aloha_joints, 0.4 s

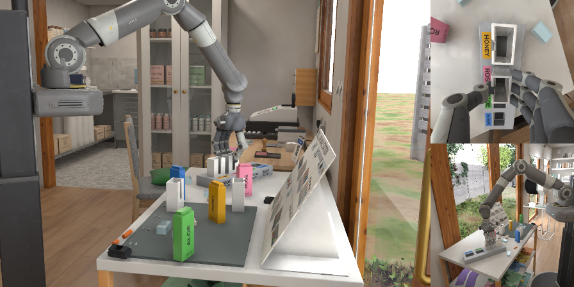R joints 2 54 4 88 -13 45 -123, 661 17 106, -3 4 -100, -38 92 5, 29, tips 0 -27 175, 30 25 178, 0 25 178, -30 25 178. Torso joints 892. Base. Camera -69 -1455 438, 41 90 -17, 91 -41 1
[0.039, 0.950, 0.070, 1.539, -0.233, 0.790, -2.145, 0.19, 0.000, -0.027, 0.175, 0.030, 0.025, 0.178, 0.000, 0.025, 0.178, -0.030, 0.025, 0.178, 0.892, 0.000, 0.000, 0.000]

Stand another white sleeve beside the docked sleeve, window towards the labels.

[0.038, 0.954, 0.070, 1.539, -0.233, 0.785, -2.141, 0.21, 0.000, -0.030, 0.175, 0.030, 0.027, 0.178, 0.000, 0.028, 0.178, -0.030, 0.028, 0.178, 0.892, 0.000, 0.000, 0.001]
